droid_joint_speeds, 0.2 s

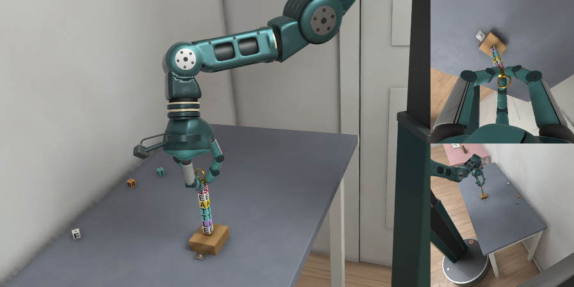R joints -100 40 51 22 -78 118, -17 500 158, 24 -10 -97, 91 -33 26, 11, tips 0 -13 152, 12 7 152, -13 7 152. Torso joints 839. Camera -872 530 644, 90 -7 -43, -14 -98 -12

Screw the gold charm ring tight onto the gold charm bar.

[-0.03, -0.08, 0.16, -0.66, 0.59, 2.12, 1.00, 0.000, 0.000, 0.000, 0.000, 0.000, 0.000, 0.000, 0.000, 0.000, 0.000]
